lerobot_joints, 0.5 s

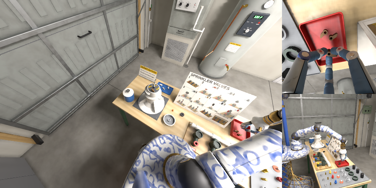R joints 37 61 5 58 -4 61 -77, 565 -345 785, 0 0 -100, 71 71 0, 10, tips 0 -12 146, 12 6 147, -11 7 146. Torso joints 470. Base. Camera 0 190 1483, 48 31 -82, 54 -84 0
{"j1.pos": 36.5, "j2.pos": 61.1, "j3.pos": 4.5, "j4.pos": 58.1, "j5.pos": -4.3, "j6.pos": 61.1, "j7.pos": -77.4, "grip.pos": 7, "thumb_x.pos": 0.0, "thumb_y.pos": -12.5, "thumb_z.pos": 146.3, "index_x.pos": 11.5, "index_y.pos": 6.0, "index_z.pos": 146.6, "middle_x.pos": -11.2, "middle_y.pos": 6.8, "middle_z.pos": 145.9, "t1.pos": 470.0, "forward.pos": 0.0, "left.pos": 0.0, "turn_left.pos": 0.0}

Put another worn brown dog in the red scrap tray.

{"j1.pos": 36.5, "j2.pos": 65.3, "j3.pos": 4.4, "j4.pos": 57.7, "j5.pos": -4.5, "j6.pos": 57.3, "j7.pos": -77.4, "grip.pos": 0, "thumb_x.pos": 0.0, "thumb_y.pos": -10.0, "thumb_z.pos": 144.8, "index_x.pos": 8.5, "index_y.pos": 4.0, "index_z.pos": 145.1, "middle_x.pos": -8.7, "middle_y.pos": 4.8, "middle_z.pos": 144.4, "t1.pos": 470.1, "forward.pos": 0.0, "left.pos": 0.0, "turn_left.pos": 0.0}
